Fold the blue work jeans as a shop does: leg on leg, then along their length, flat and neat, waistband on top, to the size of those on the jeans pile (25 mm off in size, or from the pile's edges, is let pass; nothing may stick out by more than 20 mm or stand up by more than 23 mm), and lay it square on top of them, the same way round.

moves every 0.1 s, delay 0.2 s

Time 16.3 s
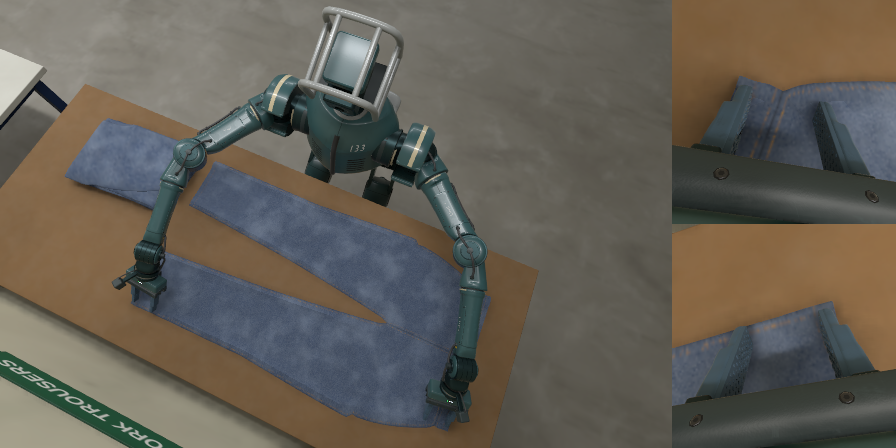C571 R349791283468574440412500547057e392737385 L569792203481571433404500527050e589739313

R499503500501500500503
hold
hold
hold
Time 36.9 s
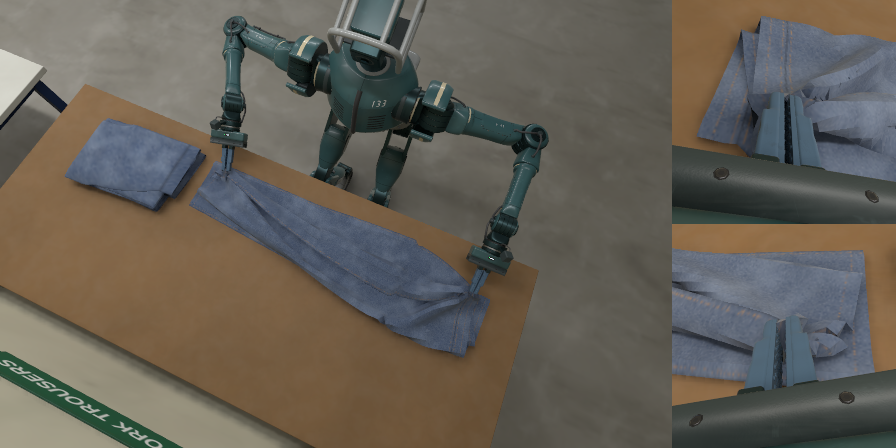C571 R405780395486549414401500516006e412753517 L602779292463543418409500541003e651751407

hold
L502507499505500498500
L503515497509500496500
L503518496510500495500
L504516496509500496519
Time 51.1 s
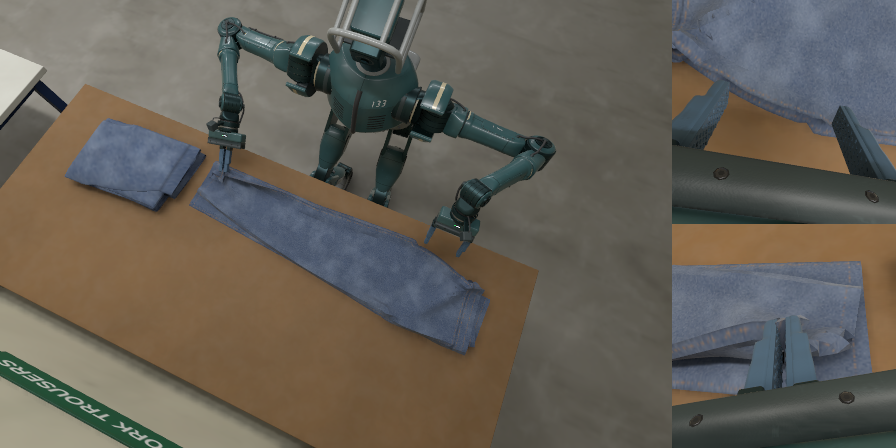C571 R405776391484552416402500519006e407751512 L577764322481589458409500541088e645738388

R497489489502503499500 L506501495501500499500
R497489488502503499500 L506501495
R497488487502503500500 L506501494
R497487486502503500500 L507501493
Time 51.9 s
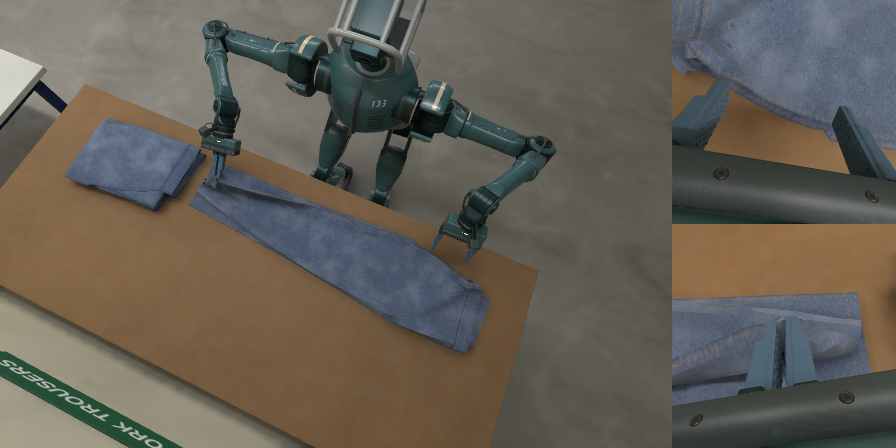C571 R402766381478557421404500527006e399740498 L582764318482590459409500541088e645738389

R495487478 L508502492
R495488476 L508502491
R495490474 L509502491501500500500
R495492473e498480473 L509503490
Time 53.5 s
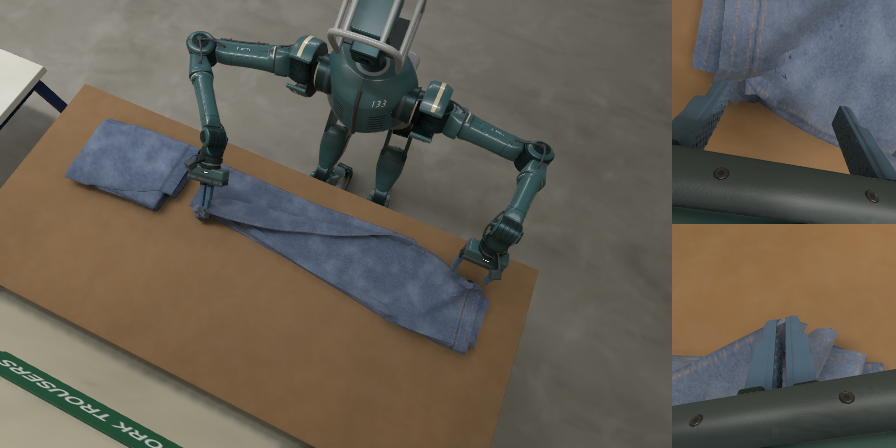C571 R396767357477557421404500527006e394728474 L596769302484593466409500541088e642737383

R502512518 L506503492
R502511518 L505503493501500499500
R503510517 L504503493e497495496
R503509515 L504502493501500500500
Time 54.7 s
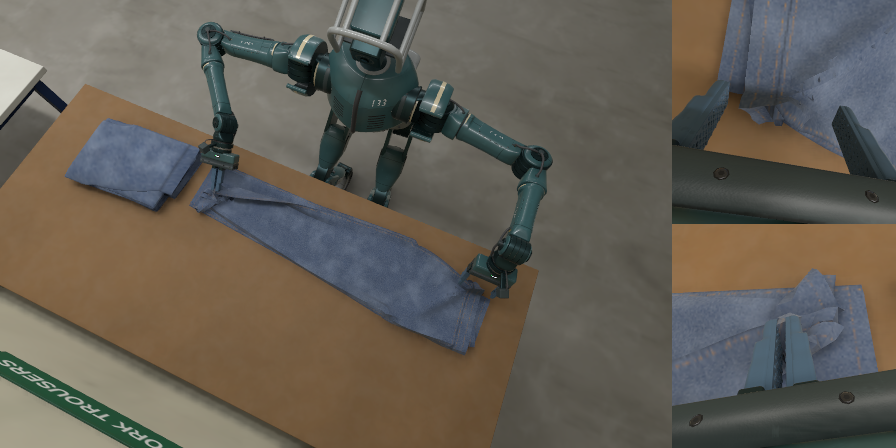C571 R398780377477557421404500528006e397738493 L602772294487595471409500541088e639734378

R502503505
R501502502 L500500499
L501500500
R500500500
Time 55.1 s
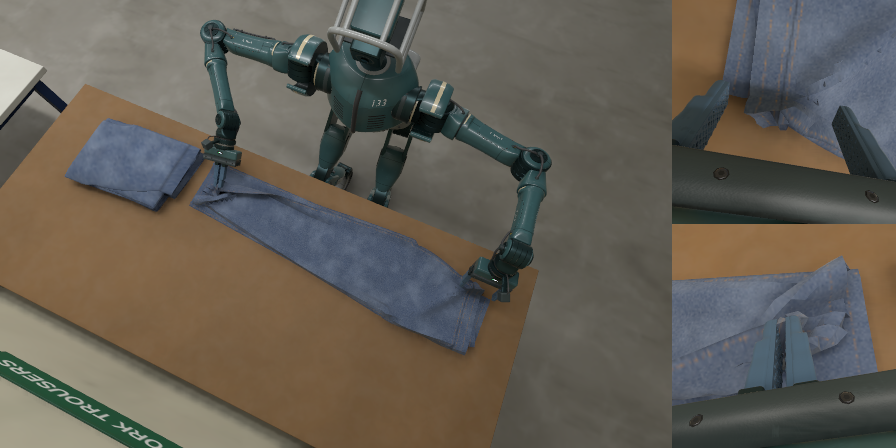C571 R399782381477557421404500528006e398740497 L603773292487595472409500541088e638734376

hold
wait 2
R499499499
hold
R500500500
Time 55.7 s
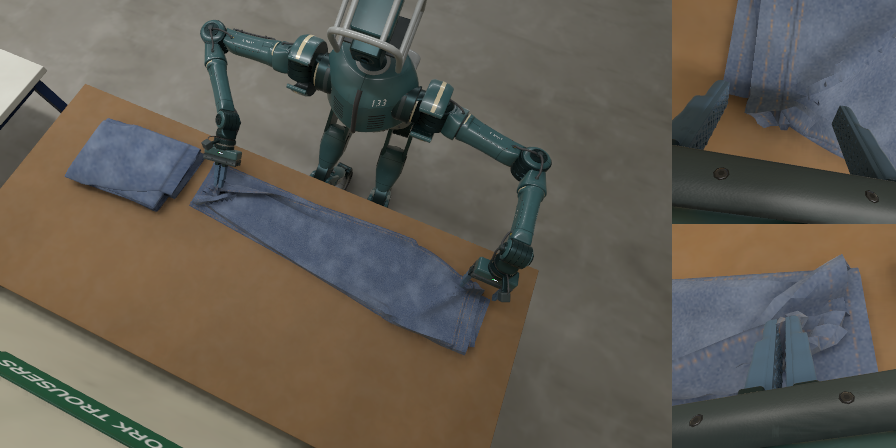C571 R399782381477558421404500528006e398740497 L603773292488595472409500541088e638734376

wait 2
R500500501 L503509501505500498473
R501501502 L506519504511500496460
R501501503 L506524505513500494460
R501501503 L506523505513500494460
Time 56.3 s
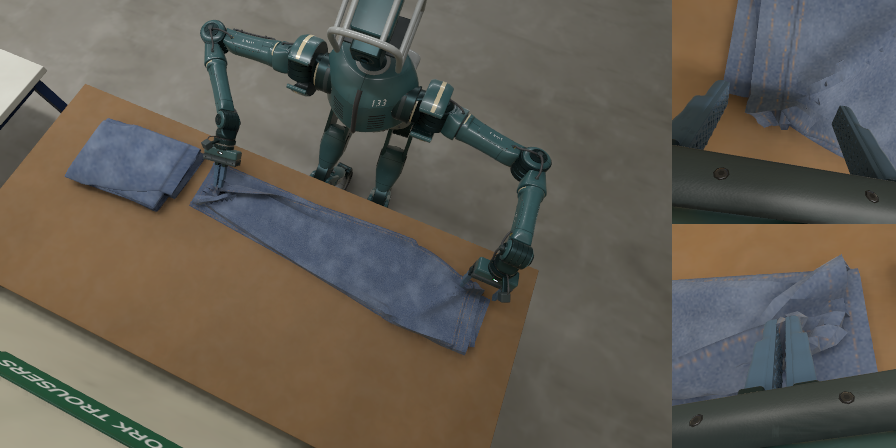C571 R399782381477557421404500528006e398740497 L604774292488596474409500541085e637734376

R501501503 L505521505511500495460
R501501503 L504519504509500496460
R501501503 L503514502507500497460
R501501503 L502511501505500497468
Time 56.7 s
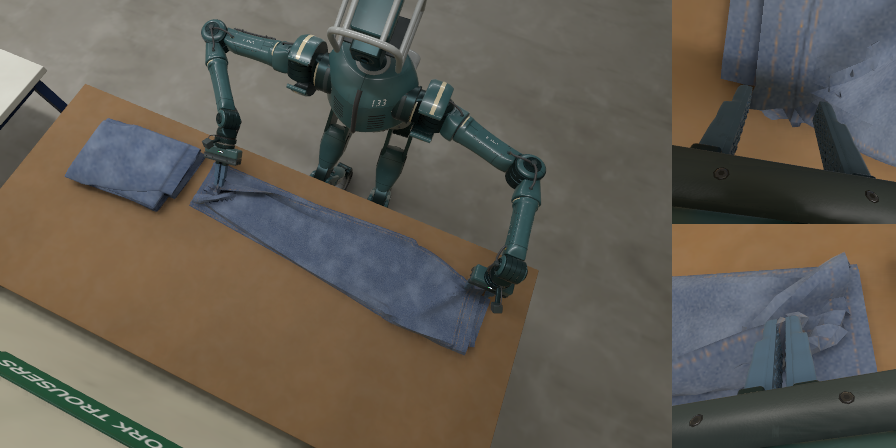C571 R400782382477557421404500528006e399740498 L606784294496600492409499541049e632734370

R502501503 L502508501
R502500503 L501507500
R501500503 L500506500500500500500
R501501503 L500507500
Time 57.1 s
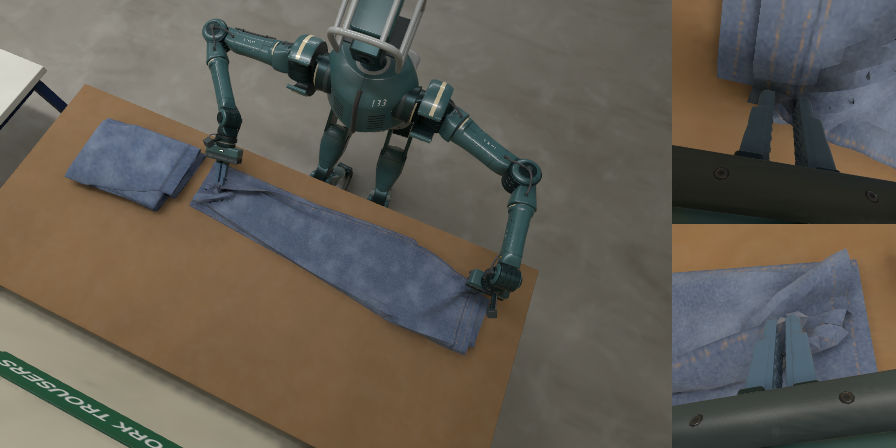C571 R400783383477557421404500528006e399741500 L607789295500600500409500541013e630735367

R501501503 L500507500
R501501503 L501506499
R501501503 L502505499
R501501503 L502504498
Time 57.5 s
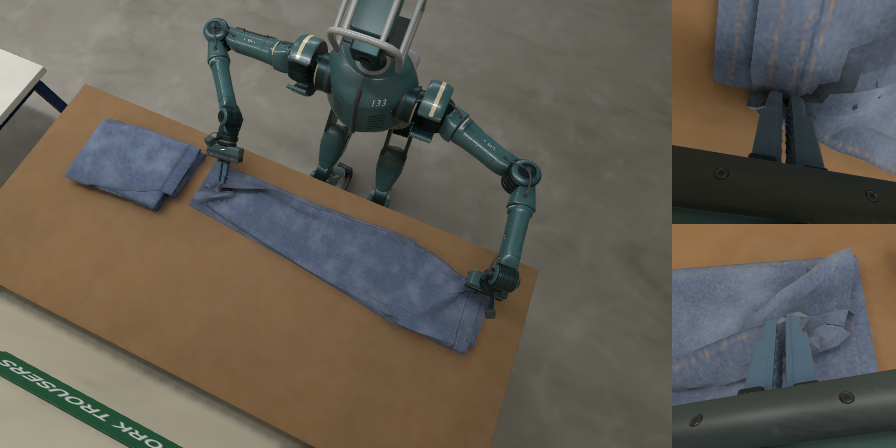C571 R401783384477557421404500528006e400741501 L607792295500600500409500541005e630735367

R501501503 L504502497
R502501503 L506502495
R502501503 L507501494
R501501503 L507501493
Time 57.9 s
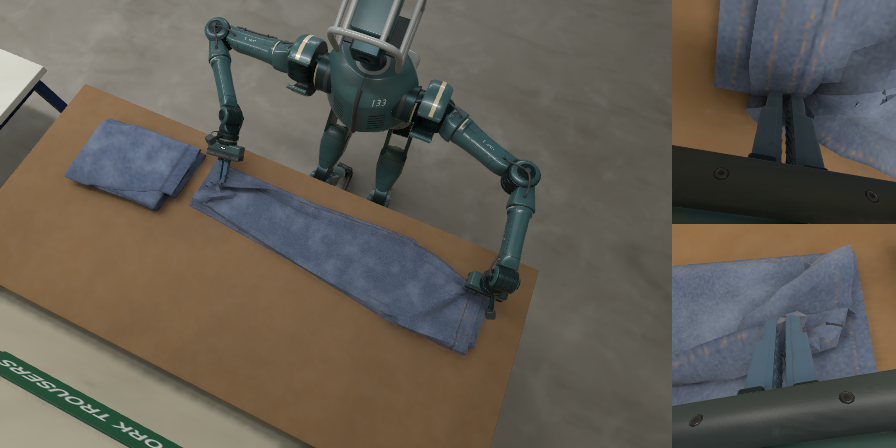C571 R401783386477557421404500528006e401742502 L608793295500600500409500541006e629736367

R501501503 L507501493
R501501503 L507501493
R501501503 L507501494
R502501503 L507501494
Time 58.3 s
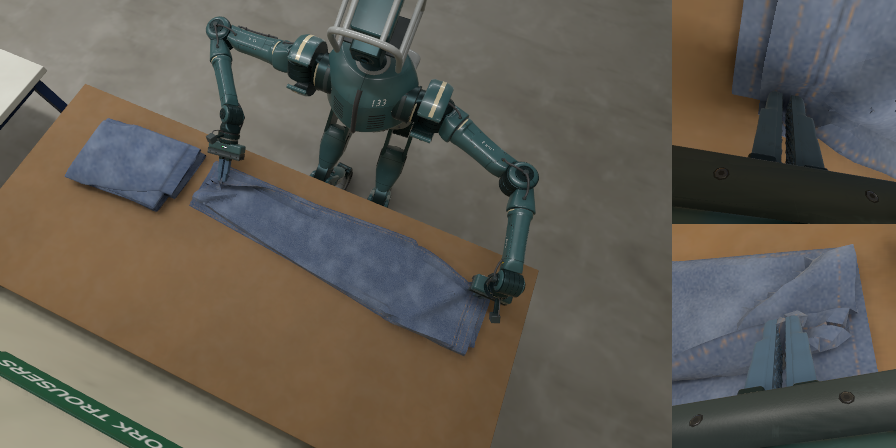C571 R402784387477557421404500528006e401742504 L611793292500600500409499541005e628736365

R502501503 L507501493
R501501503500500499500 L506500493
R501501503 L504496496
R501500503 L502491498499500500517
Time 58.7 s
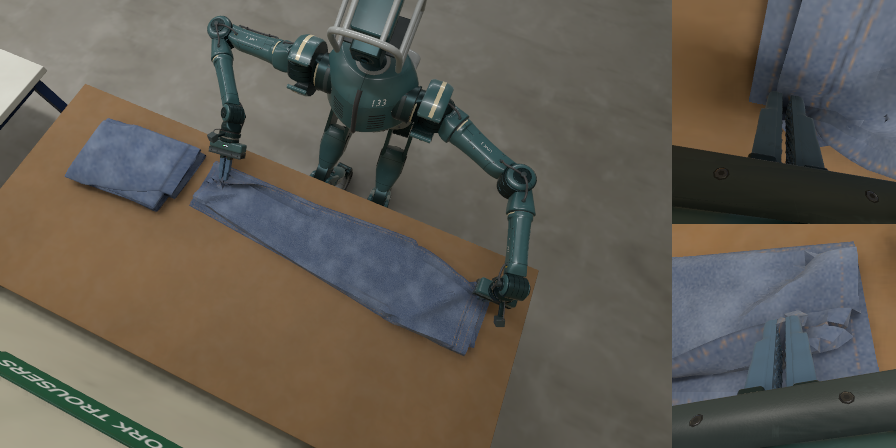C571 R402784388477557421404500528006e402743505 L614793289500600500409500541006e626736364

R501500503 L499483499496500502500
R501501503 L495476500493500503540
R501501503 L490470502490500505535
R501501503 L484466503488500506540
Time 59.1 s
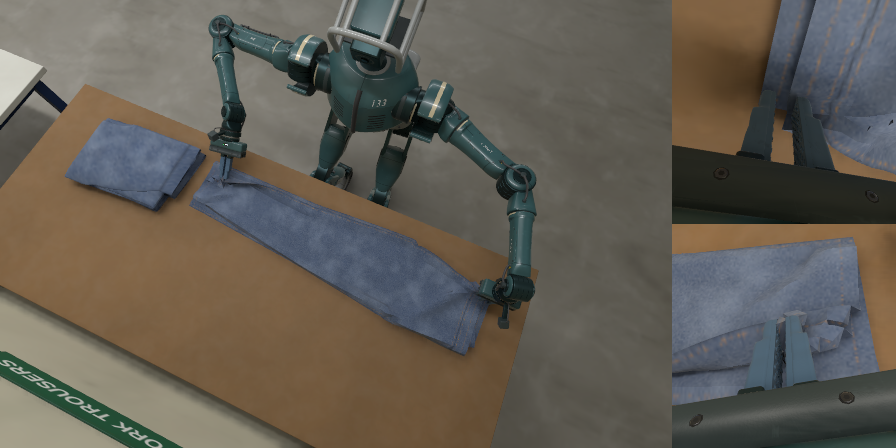C571 R403784390478558421404500527006e403743507 L615790288499600498409500541020e626735364

R502501503 L477464503487500506540
R502501503 L473466502488500505540
L481479501493500504500
L493493500
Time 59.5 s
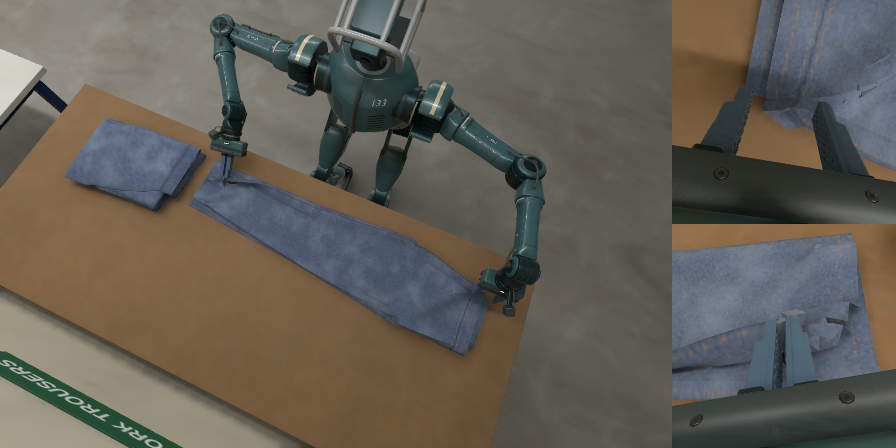C571 R403785391478557421404500528006e404744508 L608776289491598481409500541056e633734371

hold
L500501500500500500500
hold
hold
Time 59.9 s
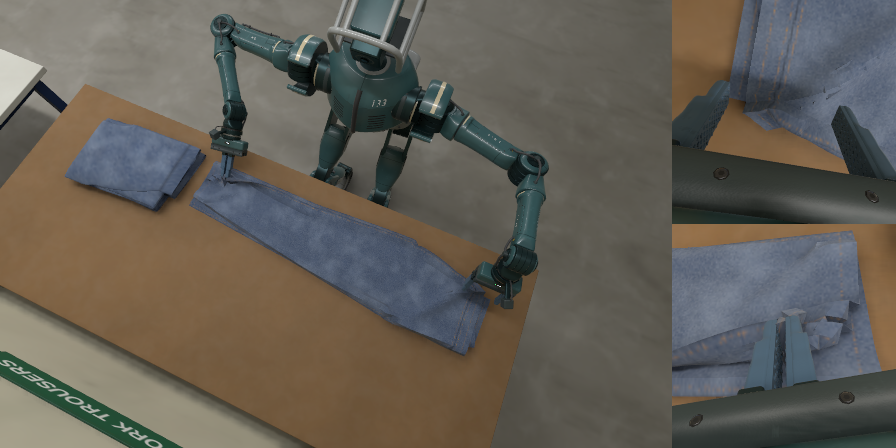C571 R403785391478558421404501528006e404744508 L604770289488596475409499541087e634733372

hold
hold
R499500500502501500511
R498501500504502499533
R496501499505504498500
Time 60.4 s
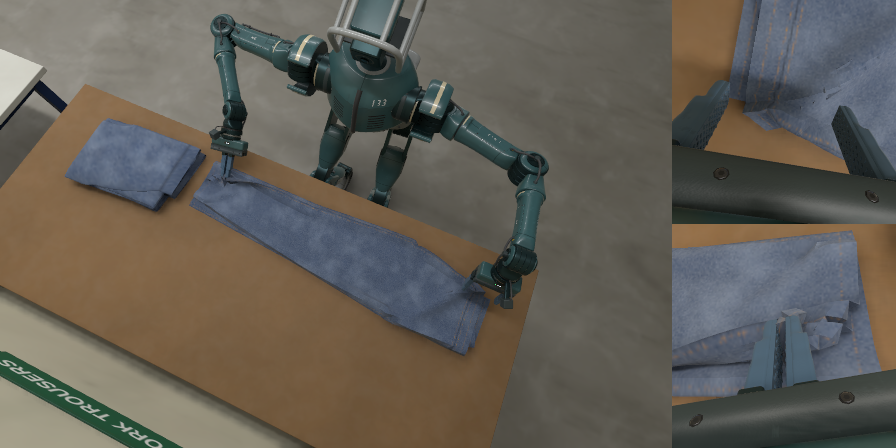C571 R403785391478558421404500528006e404744508 L603770289488596475409499541087e635733372

R494500499506505498538
R494500498508505497500
R493500497509505497531
R493500496509505497500
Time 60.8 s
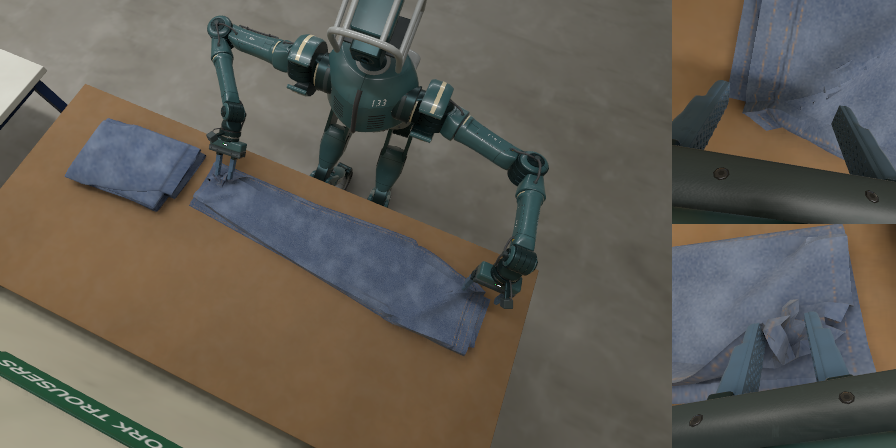C571 R402785391475565428406500533039e402743505 L604771289488596475409499541087e635733372

R493501495508504496500
R494502494508504496500
R495503493509503496500
R497505494508501497500
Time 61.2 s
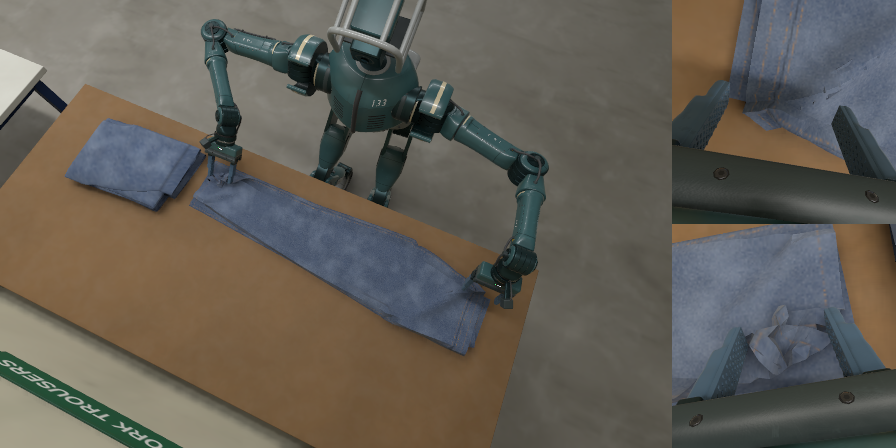C571 R399786389475574438408501539066e399740498 L604771289488596475409499541087e635733372

R498507497507500497500
R500508502507500497500
R502507505506500497500
R504504508505500498500
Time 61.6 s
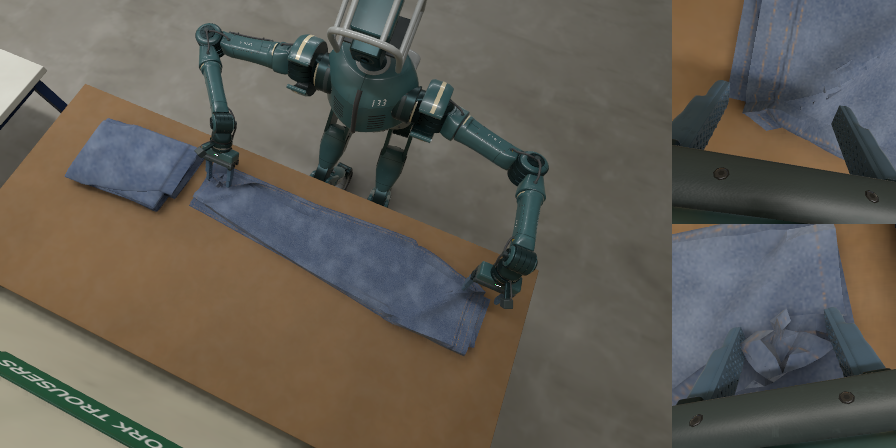C571 R398788387477582448409500540066e396737490 L604770289488596475409499541087e635733372

R505502511505500498500
R506501513504500498500
R505501513503501498500
R506501513504501498500
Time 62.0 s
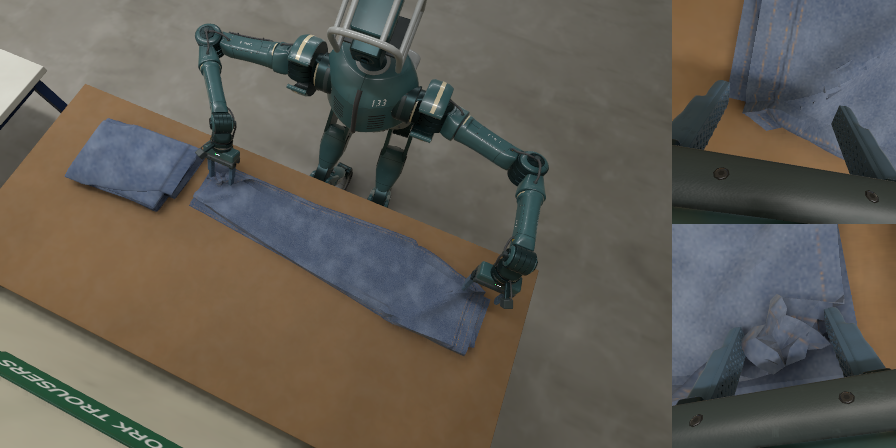C571 R400789391480587454408500540066e396736490 L604771289488596475409499541087e635733372

R506500512504500499500
R506500512504500499500
R506500513503500498500
R506501513503500498500
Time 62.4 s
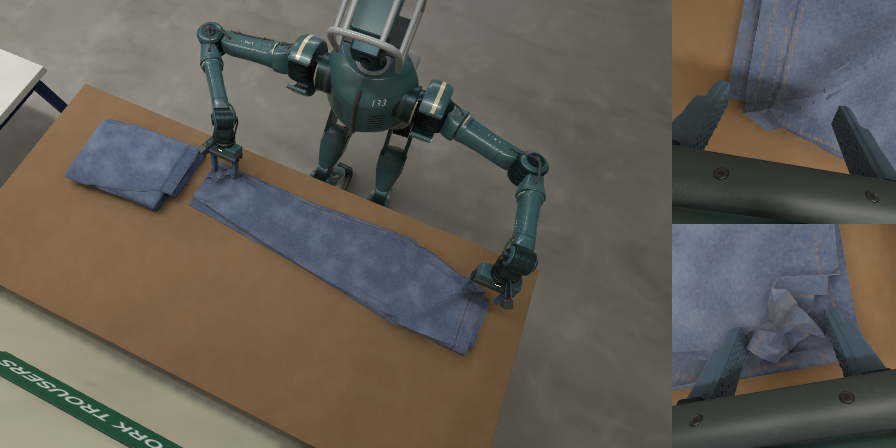C571 R402790396482589459409500541066e397737492 L604771289488596475409499541087e635733372

R506501513504500498500
R506501513504500498500
R505499512503500499500
R505494510502500499500
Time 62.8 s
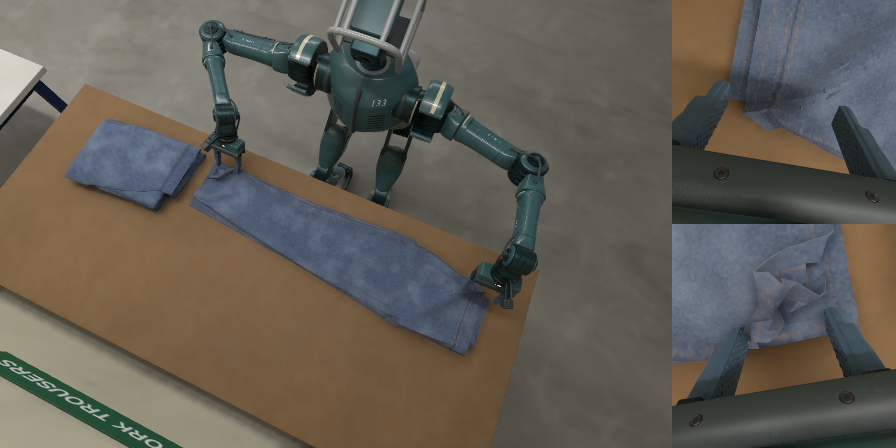C571 R404790402484592464409500541066e398738495 L604771289488596475409499541087e635733372

R505488506501500500506
R503480501
R501474495500500500516
R497468488
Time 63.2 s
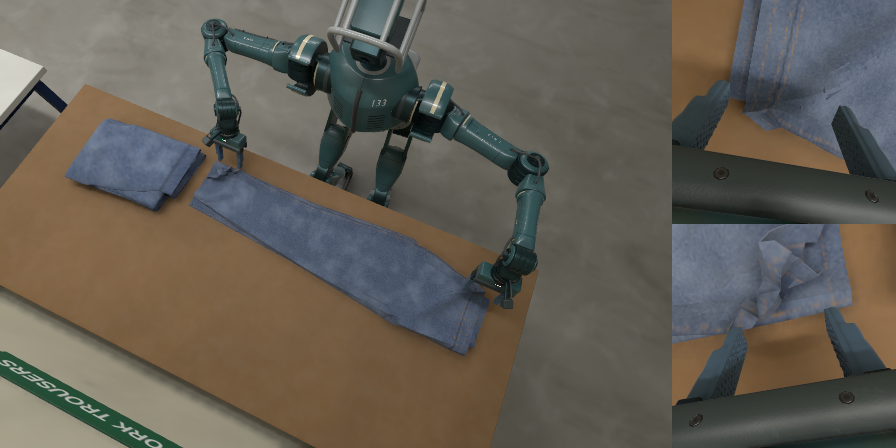C571 R406786406485593466409500541071e399739498 L604770289488596475409499541087e635733372

R495466481500500500513
R493468473e493478471
R490470467500500500508e493474466
R487474466e495477467
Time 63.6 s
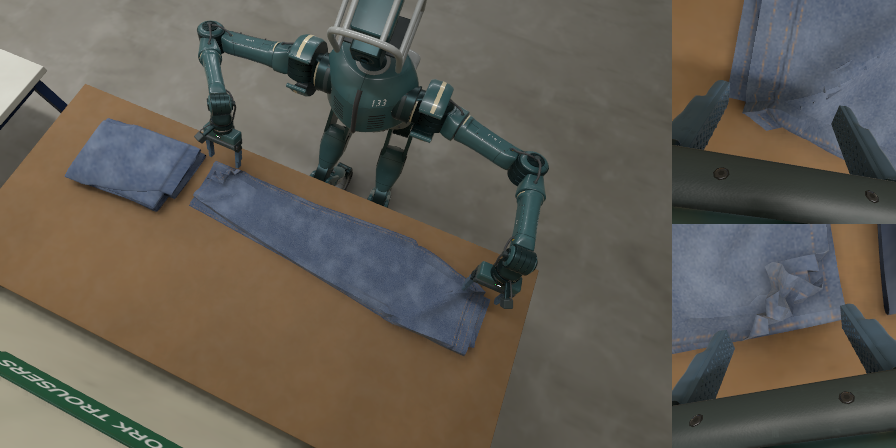C571 R405773400485593466409500540094e397736493 L604770289488596475409499541087e635733372

R487482469
R491490481
hold
hold
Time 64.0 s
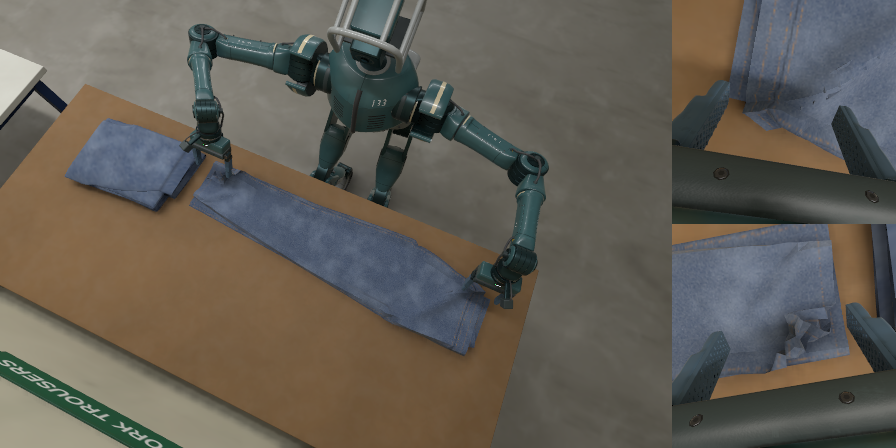C571 R401763387485593466409500541099e395726479 L604771289488596475409499541087e635733372

hold
hold
hold
R500502498502499499494
R501505495503497499484
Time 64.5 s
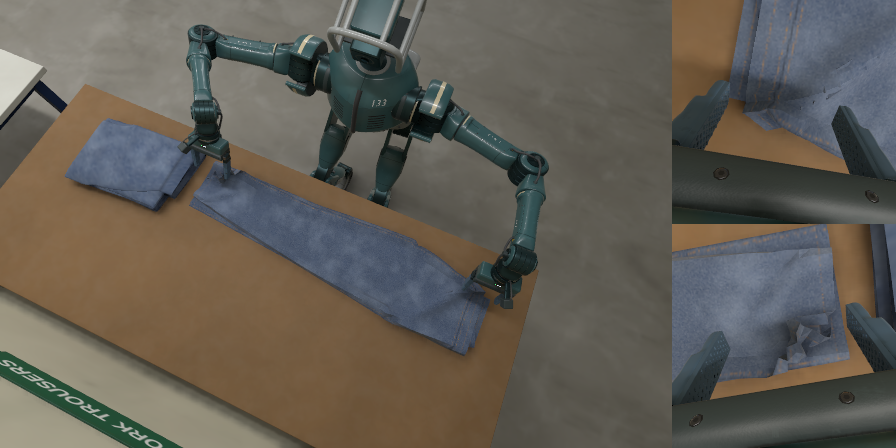C571 R400763386485593466409500541099e395726478 L604771289488596475409499541087e635733372

R501507493504496499500
R501509493505496498485
R502511493507495498500
R502514493507494498480
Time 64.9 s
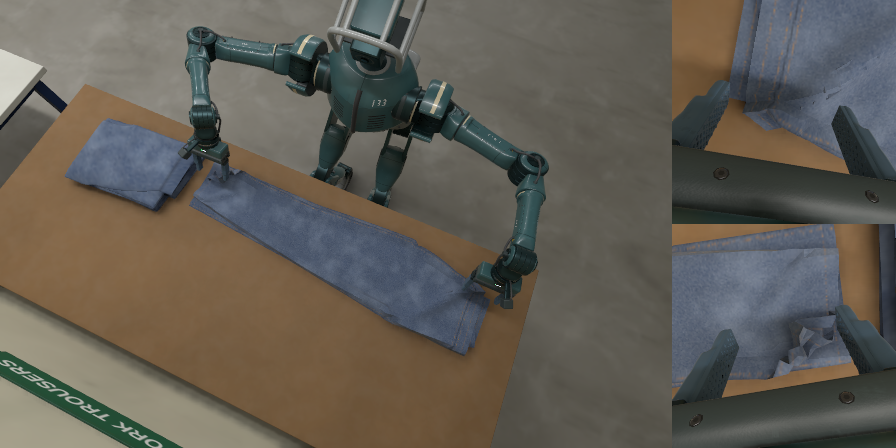C571 R401765384488594469407500537079e394725475 L604771289488596475409499541087e635733372

R502517492508493497500
R503520493509492497478
R503522494509492497500
R503522496508492498481
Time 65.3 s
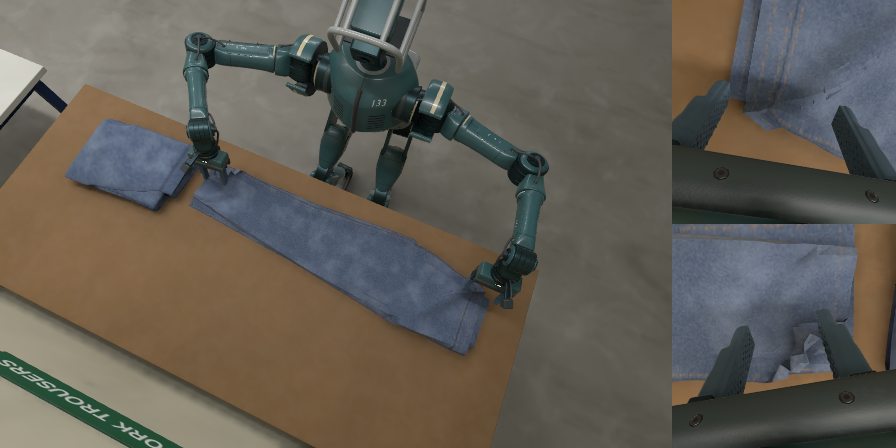C571 R402771381494598480404500528050e395723468 L604770289488596475409499541087e635733372

R502523497508492498500
R503523498508493499487
R502522498506494499500
R502519499505494499493
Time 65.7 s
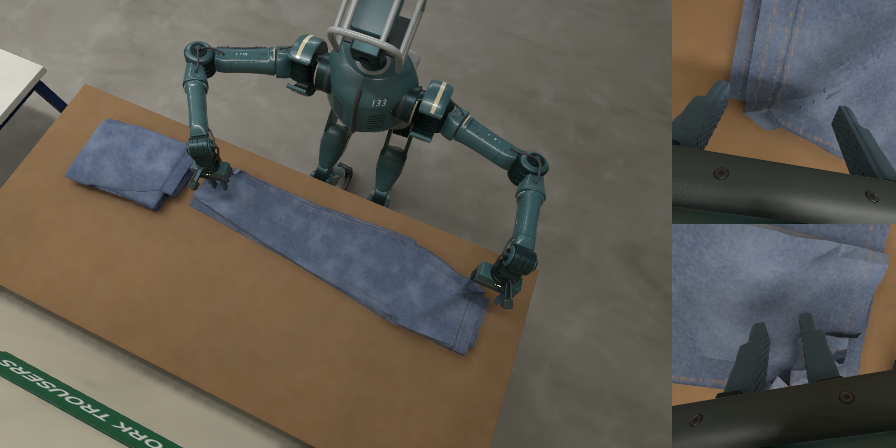C571 R403781379499600491401500516023e395724459 L604770289488596475409499541087e635733372

R501517500504495499500
R501514501504496500500e501501493
R500510503e501498496
R499506505e500499502
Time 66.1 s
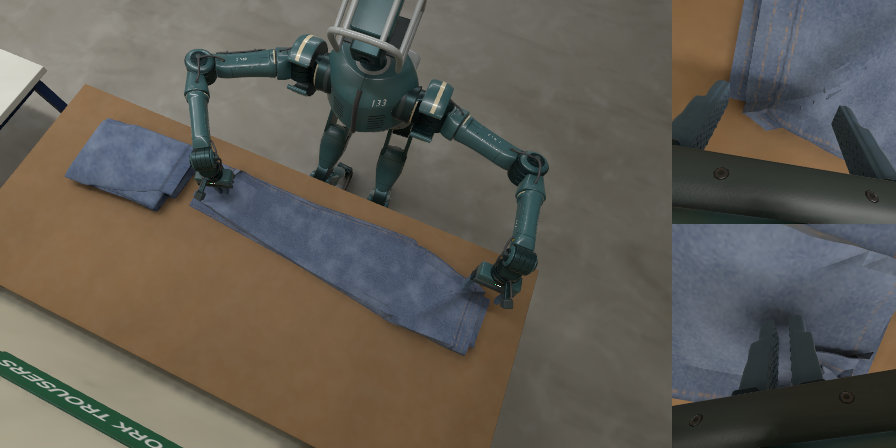C571 R404789379500600499400500509011e395726454 L604771289488596475409499541087e635733372

R498503510 Le500497501
R497501515 L500499500
R496499518
R496500518
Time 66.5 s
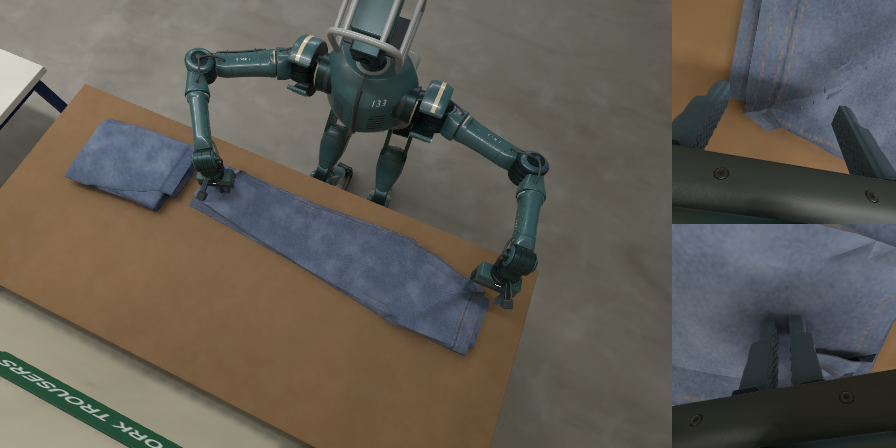C571 R403791382500600500400500507011e395726455 L604771289488596475409499541087e635733373

R497500517
R497500517
R496500518
R496500518
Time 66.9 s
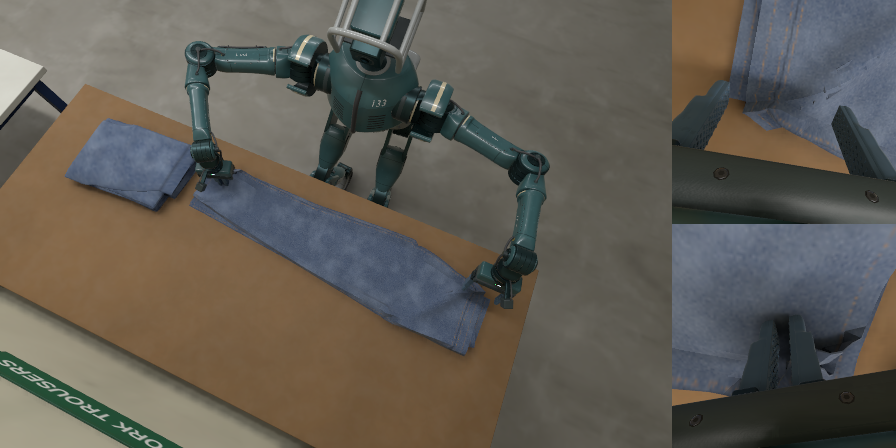C571 R402791389500600500400500507011e394727463 L604770289488596475409499541087e635732373

R496500517
R497500517
R496500517
R496500518
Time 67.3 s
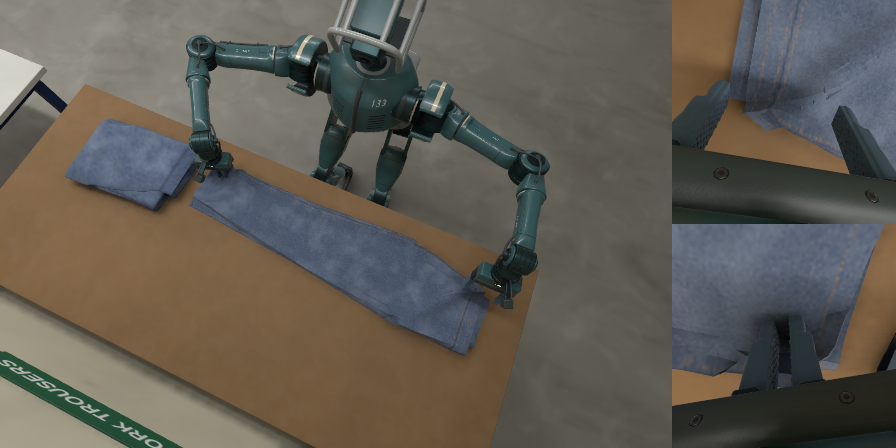C571 R400791396500600500400500507011e394729470 L604770289488596475409499541087e635732373

R496500518
R497500517
R497500517
R496500517
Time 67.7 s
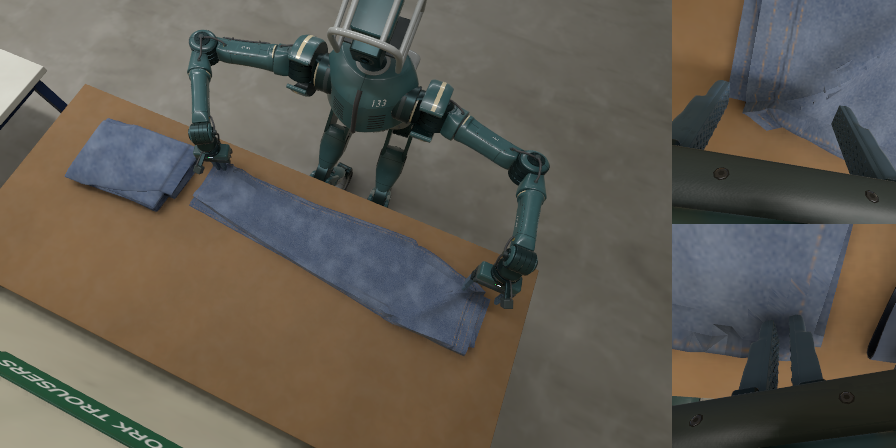C571 R398791404500600500400500507011e394731478 L604770289488596475409499541087e635732373

R496500518
R496500517
R496500517
R497500518
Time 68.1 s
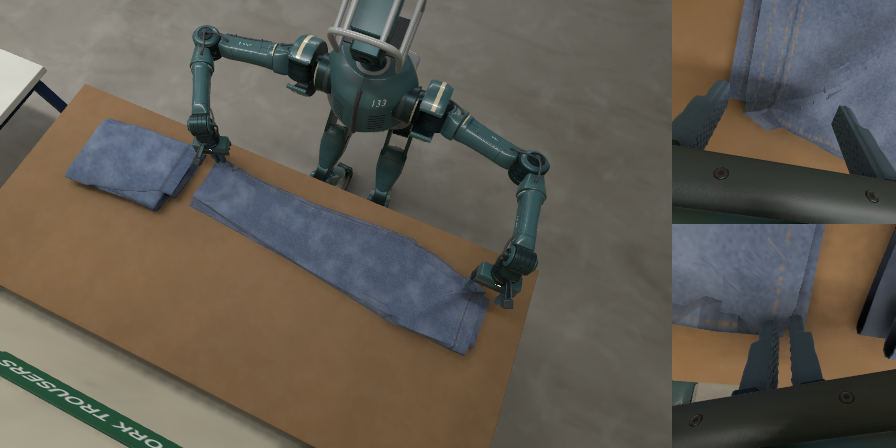C571 R396791411500600500400500507011e395734486 L604770289488596475409499541087e635732373

R497500518
R497499517
R499494512
R501487506500501500522
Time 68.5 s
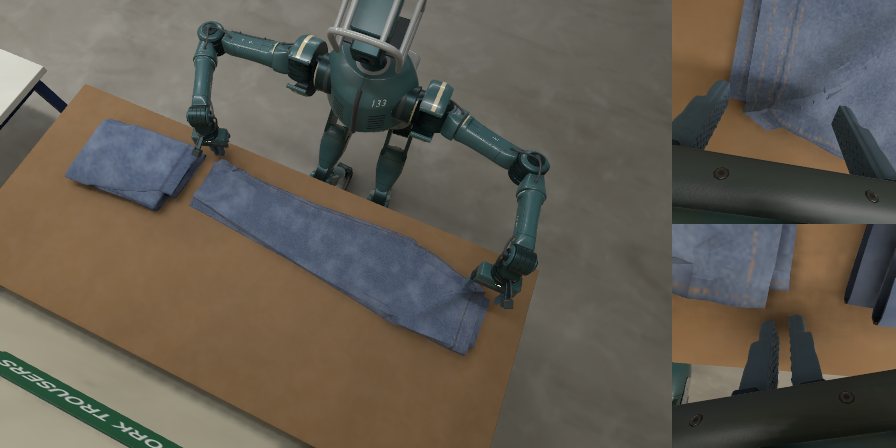C571 R395791418500600500400500507011e397737493 L604770289488596475409499541087e635732373

R503477499495505500500
R504468492489509501540
R504465481486512502535
R504465470486512503540
